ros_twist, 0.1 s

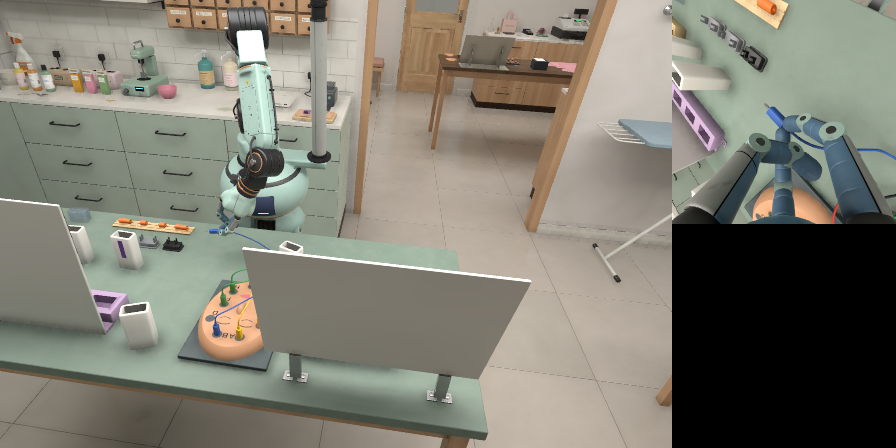R 393 5 100, 3 -55 -84, 0 84 -55, 14, tips 0 28 101, 8 3 144, -8 3 144. Base. Camera 1332 417 755, -84 -8 -54, -12 99 4

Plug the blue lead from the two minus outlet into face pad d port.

twist: {linear: {x: -0.106, y: 0.182, z: 0.195}, angular: {x: 0.41, y: -0.06, z: -0.11}}
gripper: {position: 0.000}
thumb: {thumb_x: 0.000, thumb_y: 0.000, thumb_z: 0.000}
index: {index_x: 0.000, index_y: 0.000, index_z: 0.000}
middle: {middle_x: 0.000, middle_y: 0.000, middle_z: 0.000}
cmd_vel: {linear: {x: 0.000, y: 0.000}, angular: {z: 0.00}}
